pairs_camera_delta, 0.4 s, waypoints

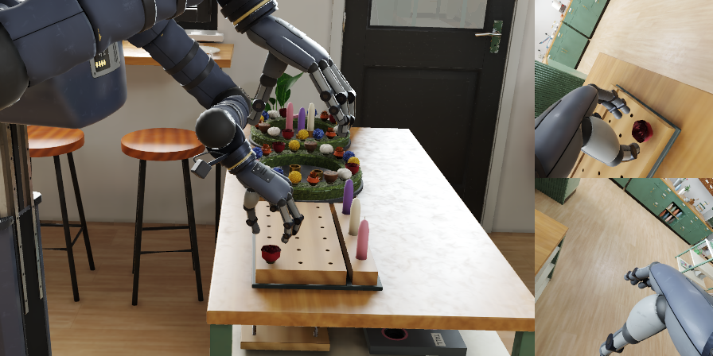R 40 -75 874, -3 94 35, 98 9 -15, 96, tips 15 -12 123, 21 106 124, 4 106 125, -13 107 122, -28 104 102. L 7 100 1276, 5 85 52, -92 -16 35, 47, tips 15 -16 125, 24 -78 126, 6 -78 125, -10 -40 66, -22 -39 59. Base. Camera 640, 3 -94 -34

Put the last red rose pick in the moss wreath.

R: position x=+0 y=+0 z=+0 rotation rx=-0.1 ry=+0.0 rz=+0.0 thumb thumb_x=+0 thumb_y=+0 thumb_z=+0 | L: position x=-1 y=+34 z=+14 rotation rx=+0.0 ry=-0.1 rz=+0.0 grip=-8 thumb thumb_x=+0 thumb_y=-4 thumb_z=+0 index index_x=-1 index_y=+5 index_z=+0 middle middle_x=+0 middle_y=+5 middle_z=+0 ring ring_x=+0 ring_y=+0 ring_z=+0 little little_x=+0 little_y=+0 little_z=+0 | base forward=+0 left=+0 turn_left=+0.0
